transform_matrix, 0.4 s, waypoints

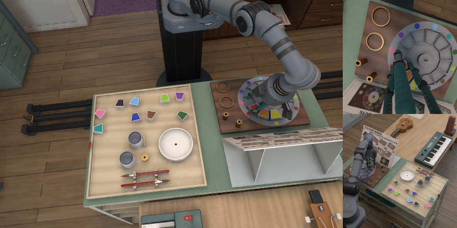R 581 223 49, -28 -16 -95, -84 52 16, 54. Base. Camera 1062 -107 880, -50 -1 -87, 10 99 -7
matrix: -0.462 -0.841 -0.282 0.581 -0.840 0.517 -0.165 0.223 0.284 0.160 -0.945 0.049; gripper: 0.054
base: 0.000 0.000 0.000

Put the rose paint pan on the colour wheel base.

matrix: -0.442 -0.855 -0.271 0.580 -0.854 0.493 -0.167 0.212 0.277 0.157 -0.948 0.064
